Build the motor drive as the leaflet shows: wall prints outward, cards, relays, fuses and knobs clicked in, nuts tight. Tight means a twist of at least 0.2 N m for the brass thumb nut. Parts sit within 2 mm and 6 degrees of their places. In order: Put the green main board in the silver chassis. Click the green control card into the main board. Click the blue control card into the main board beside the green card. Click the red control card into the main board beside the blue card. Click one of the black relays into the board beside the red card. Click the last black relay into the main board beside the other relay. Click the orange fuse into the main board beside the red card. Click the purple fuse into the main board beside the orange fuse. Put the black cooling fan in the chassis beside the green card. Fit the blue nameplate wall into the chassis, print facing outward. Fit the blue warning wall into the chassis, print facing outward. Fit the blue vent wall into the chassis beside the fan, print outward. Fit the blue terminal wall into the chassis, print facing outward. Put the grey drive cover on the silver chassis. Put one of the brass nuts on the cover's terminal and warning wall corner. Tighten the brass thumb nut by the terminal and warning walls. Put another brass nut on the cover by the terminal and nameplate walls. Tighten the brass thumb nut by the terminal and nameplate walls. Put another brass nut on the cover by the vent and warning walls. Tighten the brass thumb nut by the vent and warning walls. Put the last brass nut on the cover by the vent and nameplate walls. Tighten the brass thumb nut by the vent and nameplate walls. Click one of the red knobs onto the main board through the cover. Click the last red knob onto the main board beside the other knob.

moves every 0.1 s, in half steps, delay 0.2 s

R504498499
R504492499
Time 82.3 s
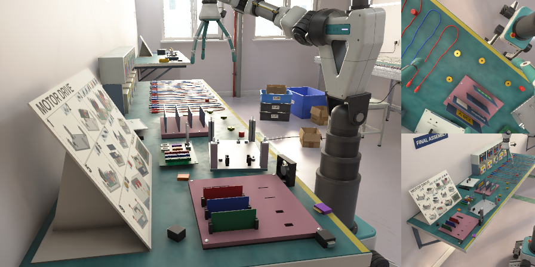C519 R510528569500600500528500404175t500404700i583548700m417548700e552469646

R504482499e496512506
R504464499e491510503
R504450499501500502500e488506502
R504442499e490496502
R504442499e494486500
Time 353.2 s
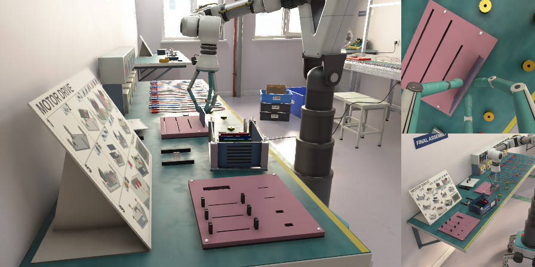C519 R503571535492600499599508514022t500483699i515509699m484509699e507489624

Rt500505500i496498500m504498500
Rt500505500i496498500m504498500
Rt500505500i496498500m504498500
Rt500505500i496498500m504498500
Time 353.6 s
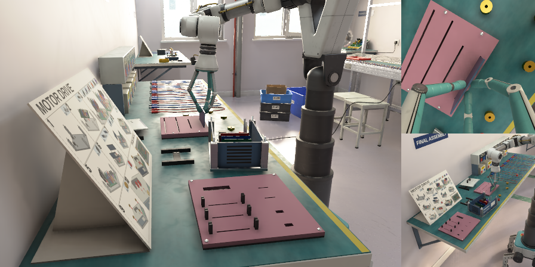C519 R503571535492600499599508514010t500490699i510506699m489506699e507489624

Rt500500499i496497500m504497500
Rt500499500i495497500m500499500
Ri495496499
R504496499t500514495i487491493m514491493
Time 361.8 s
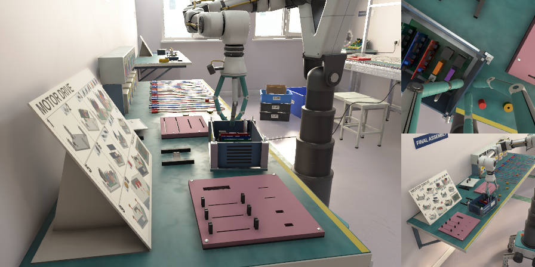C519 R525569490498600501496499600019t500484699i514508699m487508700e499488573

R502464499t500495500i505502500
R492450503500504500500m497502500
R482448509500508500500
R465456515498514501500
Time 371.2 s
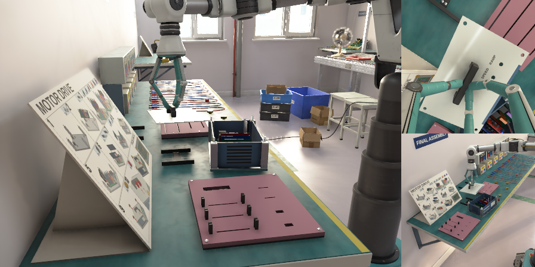C519 R480554483501600493597501523006t500483698i506503697m497504698e541478554

hold
Ri483473486m518470484
hold
hold
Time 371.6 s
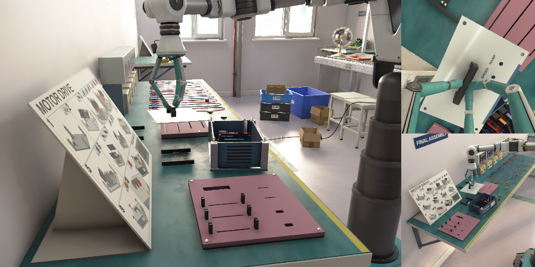C519 R480554483501600493597501523006t500483698i506503697m497503698e541478553

hold
R515494488500502500500
R530490476502506499500
R549488459504510500500
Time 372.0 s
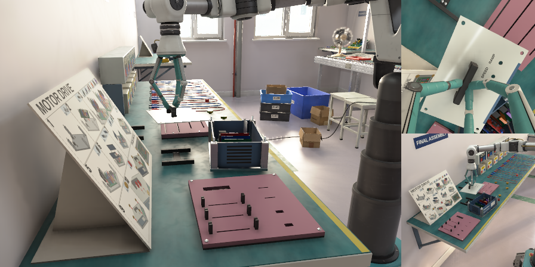C519 R480554483501600493597501523006t500483698i506503697m498503698e541478553

R563484445504514500500
R575482432504516500500
R582480427504518500500
R582480427506518500500
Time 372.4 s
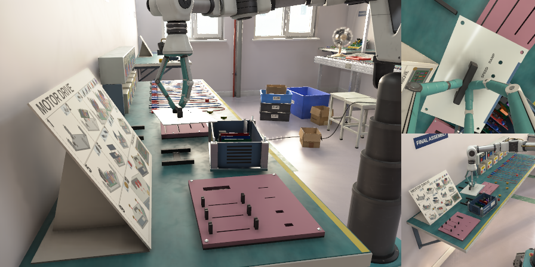C519 R486553477501600494598500518006t500483698i506503697m498503698e540478552

R576482434506516500500
R564486447504512500500
R551490458502510499500t500538484m516470485
R543494465502508499500
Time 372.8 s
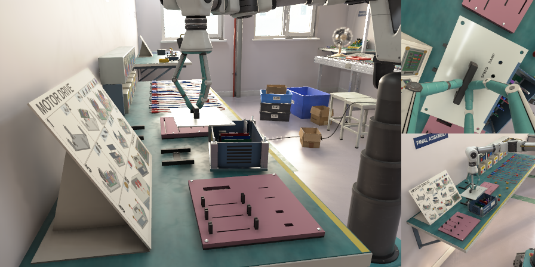C519 R500550465500600498600500508006t500483698i506503697m498503698e540477547

R536498470502508499500
R530508476
R522514484502504499500
R514512491
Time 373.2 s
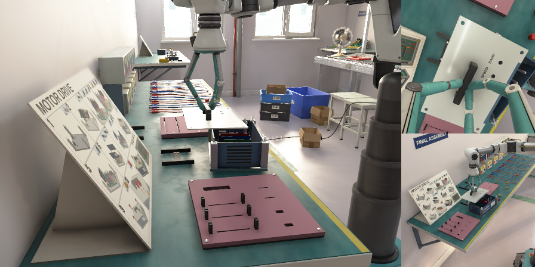C519 R507550459500600499600500502006t500483699i506503697m498503698e540477542

hold
hold
R502496499
hold
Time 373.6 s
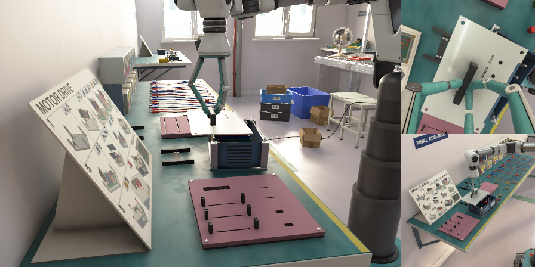C519 R510552457500600500600500501006t500483699i506503697m498503698e540478541

hold
hold
R503496497
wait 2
R501496497501500502500
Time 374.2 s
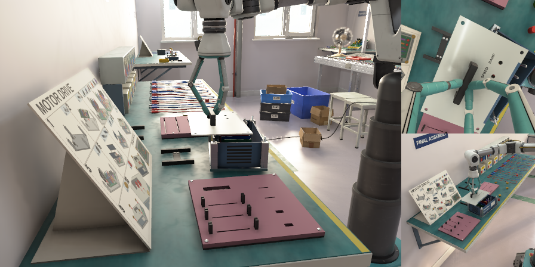C519 R510553456500600500600500501006t500483699i506503697m498503698e540478541

hold
hold
R504496499
R511496502500502500500
R525496510499504498500
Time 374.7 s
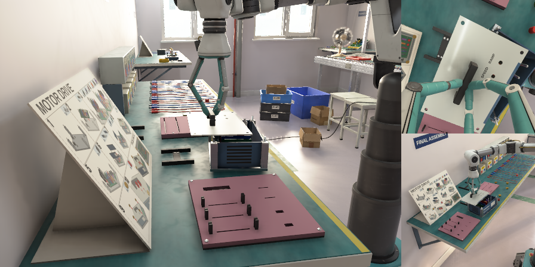C519 R509553456499600500600501501006t500483699i506503697m498503698e540478540

R543496518499508498500t500538482
R556496526501510497500
R562496528501510497500
R554498525501508497500
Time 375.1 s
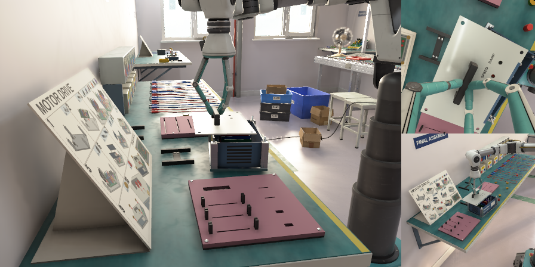C519 R514553458500600500600500498006t500483698i506503697m498503698e540478543

R540504517501506497500
R528512511
R517514505501502497500
R509510501
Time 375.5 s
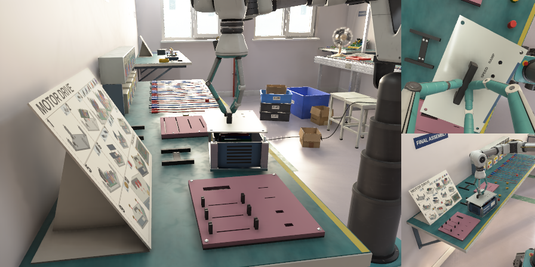C519 R522553463501600500600499493006t500483698i506502697m498503698e540479549

hold
hold
hold
hold
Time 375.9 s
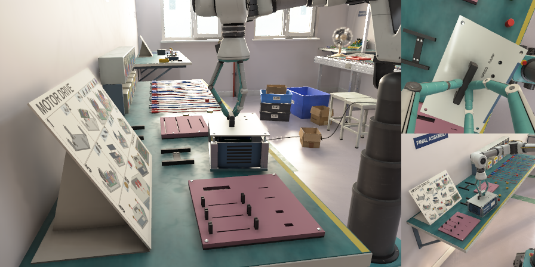C519 R523556463502600500600498492006t500483698i506502697m498503698e541481550

R502498499
R502502499499500498500
R502506499
R502508499
R502508499
R502508499
R504508499
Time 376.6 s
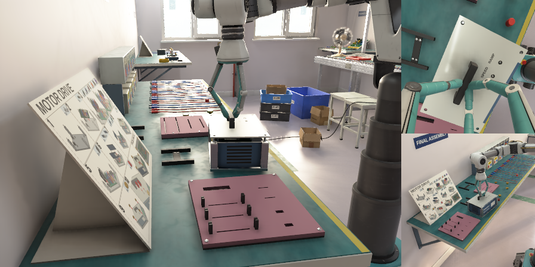C519 R523557463503600500600497492006t500483698i506502697m498503698e541482550

R504508499
R504508499
R502508499
Rt500539483m515471486
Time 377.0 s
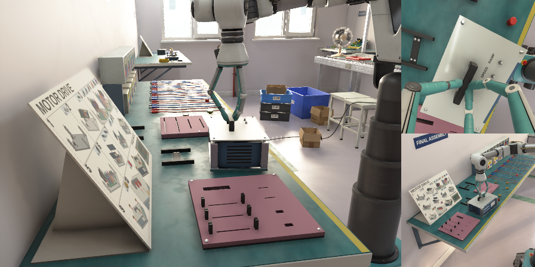C519 R523559463503600500600497492006t500483698i506502697m498503698e541483550

hold
R504498499
hold
hold
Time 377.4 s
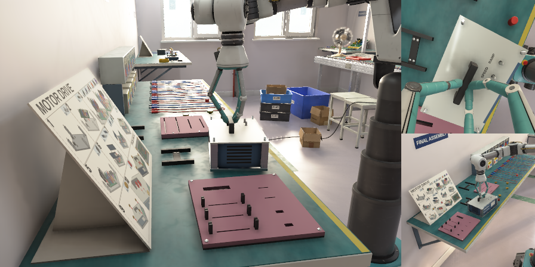C519 R523560463503600500600497492006t500483698i506502697m498503698e541483550

R504500499t500520493i490488494m510489494
Rt500501500i500500501m500500501
Rt500499500i501500500m499500500
R504498499t500498500i501500500m498500500
R504498499t500498499i502500499m498500499
Rt500498500i502501500m497500500
Rt500497500i503501500m497501500
R504498499t500498500
Rt500499500
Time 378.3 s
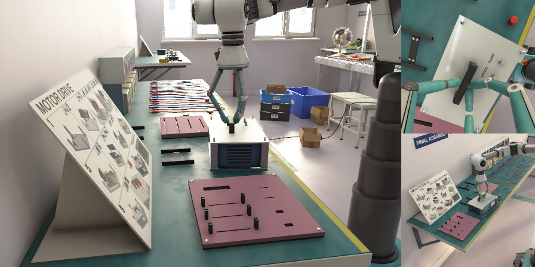C519 R524560463503600500600497492013t500478698i509505697m495505698e541483550

R504498499i505503501m493503500
Rt500501501i506504502m490504501
R504494499t500499501i508505502m488505501
R502478499t500498501i507505501m490505501
R503462501
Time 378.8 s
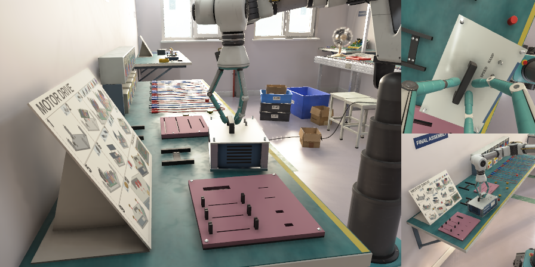C519 R524560463503600500600497492023t500477698i514507698m488508698e541483550

R502450510i503502500
R500450523
R497462539500496500500
R498478552
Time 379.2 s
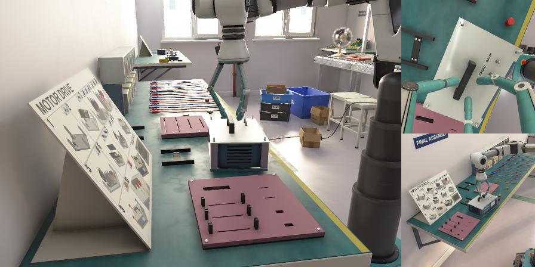C519 R524556464503600500600497492037t500475699i521512699m478513699e541481550

R497494561500494500500
R496500565501494502500
R496506576501492502500
R493510592501492502500
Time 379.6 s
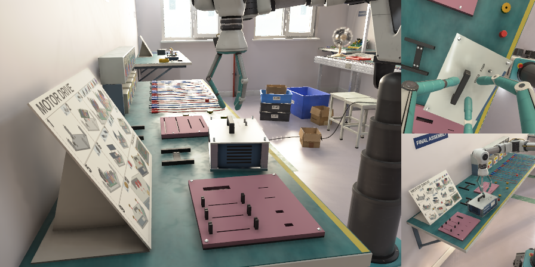C519 R523551472503600500600497494037t500475699i522512699m478513699e542479558

R492516616500490500500
R488518636500488500500
R487520650500488500500
R489522655503486501500
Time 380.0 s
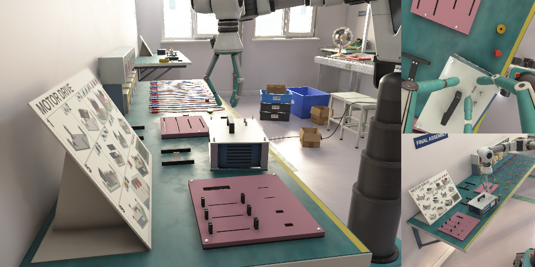C519 R521553487502600500600498499037t500475699i522512699m478513699e545479573

R487522656503486501500e569488617
R487522656501486502500
R487522656500486500500
R487520656500486500500
